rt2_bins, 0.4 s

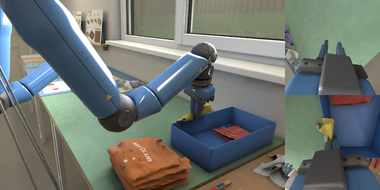R 597 -165 893, 15 20 -97, 2 -98 -20, 6. L 362 281 847, 34 0 -94, -94 0 -34, 30. Base. Camera 41 -688 1209, 51 80 -32, 84 -54 0

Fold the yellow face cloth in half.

0 128 113 118 129 135 130 244 128 128 128 128 128 128 174 128 128 128
